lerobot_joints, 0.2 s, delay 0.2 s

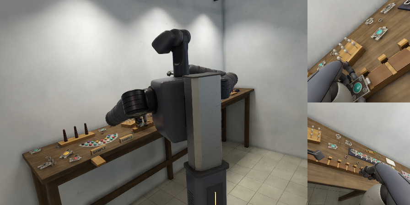R joints 89 55 -69 118 66 -90 59, 526 -214 241, 0 0 -100, 100 0 0, 96, tips 15 -12 123, 21 106 124, 4 106 125, -13 107 122, -28 104 102. L joints 65 13 -74 81 27 -92 83, 624 36 26, 0 1 -100, -93 -37 -1, 25, tips 17 -19 107, 17 -74 108, 6 -45 63, -10 -42 56, -22 -41 51. Torso joints 686. Base. Camera -756 454 521, 91 -35 -22, -37 -92 -9
{"right_j1.pos": 88.6, "right_j2.pos": 55.0, "right_j3.pos": -69.1, "right_j4.pos": 117.9, "right_j5.pos": 66.0, "right_j6.pos": -89.6, "right_j7.pos": 59.0, "right_grip.pos": 100, "right_thumb_x.pos": 14.9, "right_thumb_y.pos": -12.0, "right_thumb_z.pos": 123.1, "right_index_x.pos": 21.1, "right_index_y.pos": 105.6, "right_index_z.pos": 124.2, "right_middle_x.pos": 3.9, "right_middle_y.pos": 106.3, "right_middle_z.pos": 125.3, "right_ring_x.pos": -12.6, "right_ring_y.pos": 106.7, "right_ring_z.pos": 121.6, "right_little_x.pos": -28.2, "right_little_y.pos": 104.3, "right_little_z.pos": 102.2, "left_j1.pos": 64.8, "left_j2.pos": 12.7, "left_j3.pos": -74.3, "left_j4.pos": 80.9, "left_j5.pos": 26.8, "left_j6.pos": -91.5, "left_j7.pos": 82.9, "left_grip.pos": 27, "left_thumb_x.pos": 16.7, "left_thumb_y.pos": -19.1, "left_thumb_z.pos": 106.6, "left_index_x.pos": 16.6, "left_index_y.pos": -74.3, "left_index_z.pos": 107.6, "left_middle_x.pos": 6.2, "left_middle_y.pos": -44.9, "left_middle_z.pos": 62.6, "left_ring_x.pos": -10.1, "left_ring_y.pos": -42.1, "left_ring_z.pos": 56.2, "left_little_x.pos": -21.8, "left_little_y.pos": -41.3, "left_little_z.pos": 50.9, "t1.pos": 686.4, "forward.pos": 0.0, "left.pos": 0.0, "turn_left.pos": 0.0}

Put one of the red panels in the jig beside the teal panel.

{"right_j1.pos": 88.5, "right_j2.pos": 55.1, "right_j3.pos": -69.1, "right_j4.pos": 117.9, "right_j5.pos": 66.0, "right_j6.pos": -89.6, "right_j7.pos": 59.0, "right_grip.pos": 100, "right_thumb_x.pos": 14.9, "right_thumb_y.pos": -12.0, "right_thumb_z.pos": 123.1, "right_index_x.pos": 21.1, "right_index_y.pos": 105.6, "right_index_z.pos": 124.2, "right_middle_x.pos": 3.9, "right_middle_y.pos": 106.3, "right_middle_z.pos": 125.3, "right_ring_x.pos": -12.6, "right_ring_y.pos": 106.7, "right_ring_z.pos": 121.6, "right_little_x.pos": -28.2, "right_little_y.pos": 104.3, "right_little_z.pos": 102.2, "left_j1.pos": 65.4, "left_j2.pos": 12.8, "left_j3.pos": -74.2, "left_j4.pos": 81.3, "left_j5.pos": 27.4, "left_j6.pos": -92.1, "left_j7.pos": 82.8, "left_grip.pos": 30, "left_thumb_x.pos": 15.7, "left_thumb_y.pos": -16.8, "left_thumb_z.pos": 106.6, "left_index_x.pos": 16.5, "left_index_y.pos": -76.2, "left_index_z.pos": 107.6, "left_middle_x.pos": 6.2, "left_middle_y.pos": -43.4, "left_middle_z.pos": 68.1, "left_ring_x.pos": -10.1, "left_ring_y.pos": -40.6, "left_ring_z.pos": 60.2, "left_little_x.pos": -21.3, "left_little_y.pos": -39.8, "left_little_z.pos": 54.4, "t1.pos": 686.9, "forward.pos": 0.0, "left.pos": 0.0, "turn_left.pos": 0.0}
